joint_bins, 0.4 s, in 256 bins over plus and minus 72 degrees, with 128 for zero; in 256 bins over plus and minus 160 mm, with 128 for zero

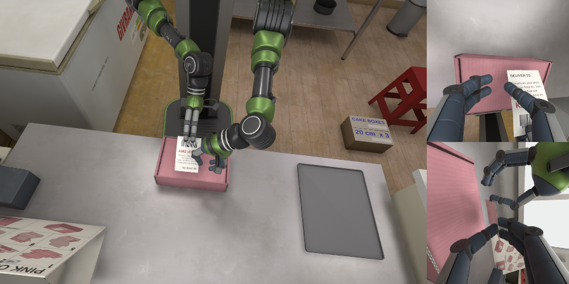R joints -37 -7 92 -24 -63 51, 533 -46 946, 94 -11 -31, 31 -3 95, 0, tips 0 -6 144, 12 6 146, -12 6 146. L joints -10 29 51 53 -81 83, 610 9 917, -1 -21 -98, -12 -97 21, 20, tips 0 19 145, 12 -18 147, -12 -18 146. Torso joints 785. Base. Camera 955 -34 1624, -51 8 -85, 2 100 8

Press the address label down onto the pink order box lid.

127 129 120 126 134 132 0 128 128 128 128 128 128 128 128 128 121 127 127 129 134 132 41 128 128 128 128 128 128 128 128 128 128 128 128 128
